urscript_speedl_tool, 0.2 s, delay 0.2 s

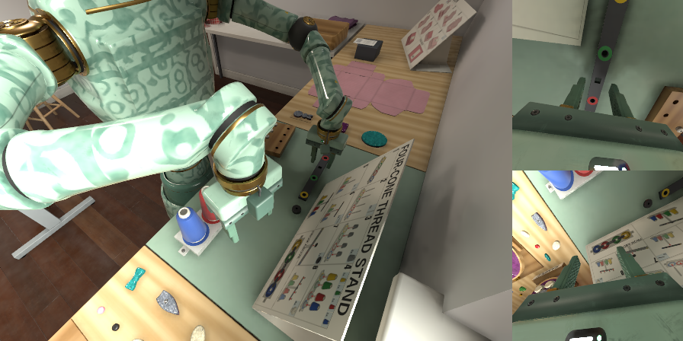R -32 362 200, 1 100 0, 75 -1 66, 68. L 185 563 525, 0 100 0, -85 0 52, 44. Base. Camera 604, -4 75 66, 100 6 0

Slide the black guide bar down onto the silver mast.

speedl(in_tool([0.000, 0.000, 0.000, 0.00, 0.00, 0.00]), a=5) # right
rq_move(98) # right
speedl(in_tool([0.002, 0.000, 0.062, 0.00, 0.00, 0.00]), a=5) # left
rq_move(153) # left
set_base([0.000, 0.000, 0.00])
